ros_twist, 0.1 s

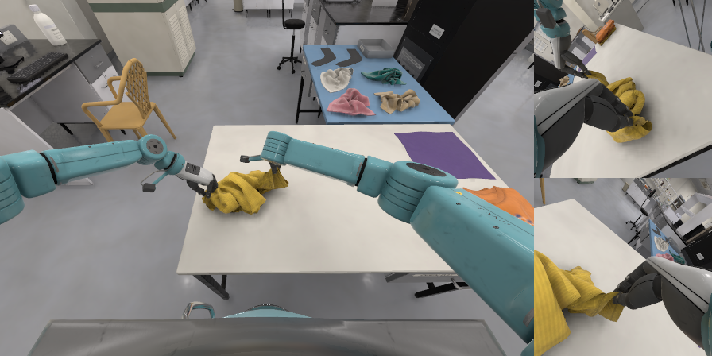R 567 -28 925, 0 0 -100, 98 -18 0, 0, tips 15 40 125, 21 51 126, 5 48 126. L 484 202 891, 1 0 -100, -8 100 0, 0, tips 14 -39 125, 22 -50 126, 5 -49 124. Base. Head 0 52. Camera 116 0 1447, 62 0 -79, 0 -100 0

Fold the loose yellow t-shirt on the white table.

right_twist: {linear: {x: -0.054, y: -0.079, z: 0.116}, angular: {x: 0.00, y: -0.11, z: 0.34}}
right_gripper: {position: 0.000}
right_thumb: {thumb_x: 0.000, thumb_y: 0.000, thumb_z: 0.000}
right_index: {index_x: 0.000, index_y: 0.000, index_z: 0.000}
right_middle: {middle_x: 0.000, middle_y: 0.000, middle_z: 0.000}
left_twist: {linear: {x: 0.000, y: 0.007, z: 0.135}, angular: {x: -0.07, y: -0.01, z: 0.36}}
left_gripper: {position: 0.000}
left_thumb: {thumb_x: 0.000, thumb_y: 0.000, thumb_z: 0.000}
left_index: {index_x: 0.000, index_y: 0.000, index_z: 0.000}
left_middle: {middle_x: 0.000, middle_y: 0.000, middle_z: 0.000}
cmd_vel: {linear: {x: 0.000, y: 0.000}, angular: {z: 0.00}}
head: {pan: 0.00, tilt: 0.00}
